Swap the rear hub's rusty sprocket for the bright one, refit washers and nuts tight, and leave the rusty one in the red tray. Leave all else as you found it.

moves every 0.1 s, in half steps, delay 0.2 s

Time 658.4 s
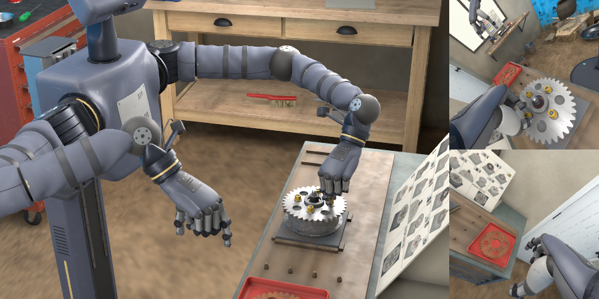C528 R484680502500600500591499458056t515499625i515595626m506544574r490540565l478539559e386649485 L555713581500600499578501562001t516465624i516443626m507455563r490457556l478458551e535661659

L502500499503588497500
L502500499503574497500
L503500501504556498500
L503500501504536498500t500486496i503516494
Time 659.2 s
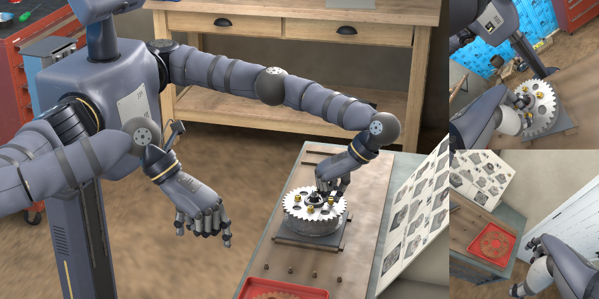C528 R484680502500600500591500458056t515499625i515595626m506544574r490540565l478539559e386649485 L555713581499600500599501486002t516465624i516443626m507455563r490457556l478458551e525660627

L502494499499496498500t501500500i499500500
L502494499499476498500t501502500i499499500
L502496499500452500500t501503500i500498500e529492564
L503498501500426500500t501504500i500498499
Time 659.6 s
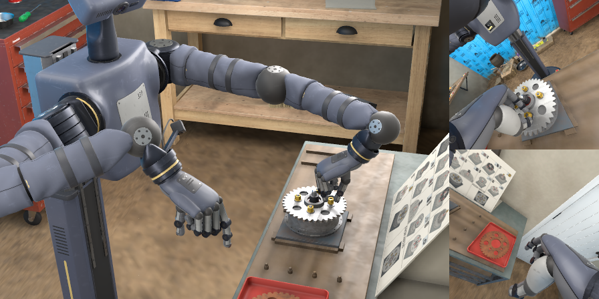C528 R484680502500600500591500458056t515499625i515595626m506544574r490540565l478539559e386649485 L555712581500600500600500498004t516467625i515440626m507455563r490457556l478458551e527660631

L501500502500406500500t500505500i500495499m500500502r500501502l500501501
L500498500498398501500t499502500i499495499m500500504r500504504l501503503e533496634
L501500502498398501500m500501504r500501505l501502505
L498498501498398501500i500499500m499501507r500501503
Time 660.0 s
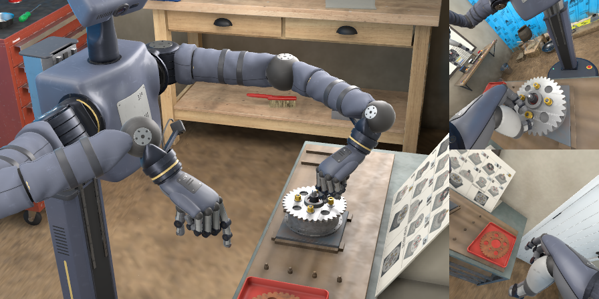C528 R484680502500600500591500458056t515499625i515595626m506544574r490540565l478539559e387650485 L556713581500600501579499562011t516471625i515435625m507455566r490459558l478461553e534659654

L497498499497398499500i500501500m499500504r500499505e501476604
L498500501497406499500t499500500m500499504l500499503
L498500501497414499500m500500502e492444553
L497500499498422501500m500500502r500500502l500500502e490432528
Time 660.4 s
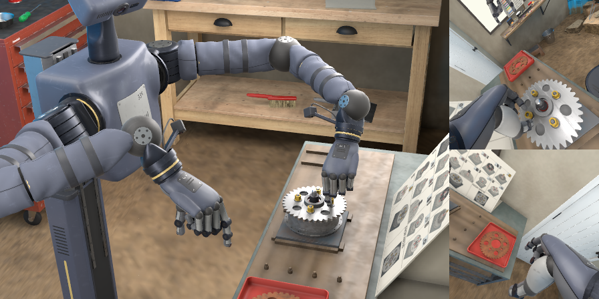C528 R484680502500600500591499458056t515499625i515595626m506544574r490540565l478539559e386648485 L556712581500600501526499597010t516471625i515435625m506456571r490459563l478461556e535654675

L499498498498430501500m500500502l500500501
L500500500498442501500m500500502r500501501l500500501e489436494
L500500500500458500500r500501501l501500501
L500498500500474500500
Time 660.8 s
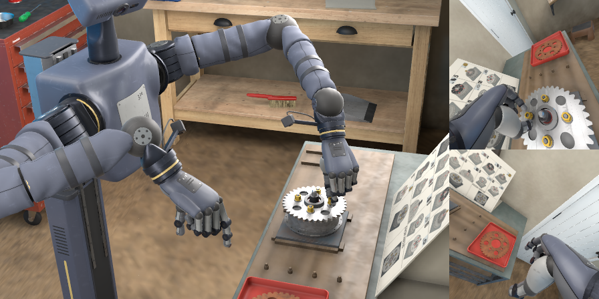C528 R484680502500600500591500458056t515499625i515595626m506544574r490540565l478539559e387649485 L555712581500600500471500596010t515471625i515435625m506456573r490459565l478460559e533640678

L500500500500488500500
hold
hold
hold
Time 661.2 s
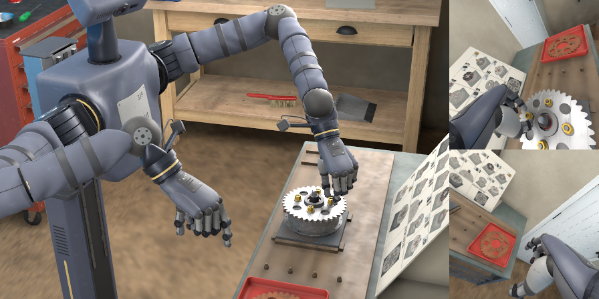C528 R484680502500600500591500458056t515499625i515595626m506544574r490540565l478539559e387649485 L556712581500600500463500593010t515471625i515435625m506456574r490460566l479460559e532636677

L498502501t500494500i500505500
L498506501500502500500
Li500505500
L500502500500506500500t500497500i501505500
L500500500500526500500t500500499i501505500e507534512
